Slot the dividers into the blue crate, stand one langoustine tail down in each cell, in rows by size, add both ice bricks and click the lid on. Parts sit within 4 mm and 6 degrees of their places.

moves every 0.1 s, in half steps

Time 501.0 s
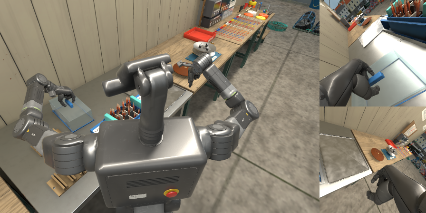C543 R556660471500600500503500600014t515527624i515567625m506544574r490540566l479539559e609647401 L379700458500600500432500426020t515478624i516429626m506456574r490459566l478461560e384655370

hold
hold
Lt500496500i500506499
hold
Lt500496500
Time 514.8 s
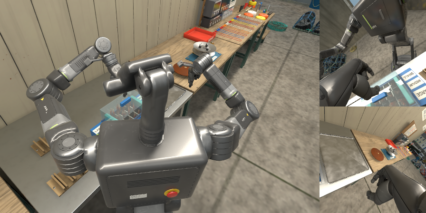C543 R556660471500600500503500600014t515527624i515567625m506544574r490540566l479539559e609647401 L464647425500600500419500558020t515478624i515428625m506457574r490460566l479461559e397627391

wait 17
L501498497
done
